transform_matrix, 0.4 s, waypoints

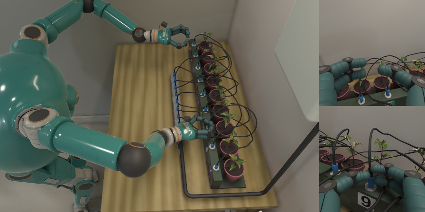R 669 -290 109, 100 4 -8, 5 -99 16, 2, tips 0 -12 129, 12 6 131, -12 9 130. L 741 111 227, 89 -46 2, -45 -88 -14, 19, tips 0 19 129, 12 -17 131, -12 -17 130. Base. Camera 262 -801 1009, 21 58 -78, 94 -34 -1
right matrix: 0.075 0.053 0.996 0.669 0.166 -0.985 0.040 -0.290 0.983 0.163 -0.082 0.109; gripper: 0.002; thumb: 0.000 -0.012 0.129; index: 0.012 0.006 0.131; middle: -0.012 0.009 0.130
left matrix: -0.086 -0.450 0.889 0.741 -0.115 -0.882 -0.457 0.111 0.990 -0.142 0.024 0.227; gripper: 0.019; thumb: 0.000 0.019 0.129; index: 0.012 -0.017 0.131; middle: -0.012 -0.017 0.130
base: 0.000 0.000 0.000

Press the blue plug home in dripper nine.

right matrix: 0.074 0.053 0.996 0.663 0.167 -0.985 0.040 -0.290 0.983 0.164 -0.082 0.110; gripper: 0.020; thumb: 0.000 -0.019 0.130; index: 0.012 0.019 0.130; middle: -0.012 0.018 0.131
left matrix: -0.085 -0.450 0.889 0.741 -0.115 -0.882 -0.457 0.111 0.990 -0.141 0.023 0.227; index: 0.012 -0.018 0.131; middle: -0.012 -0.018 0.131
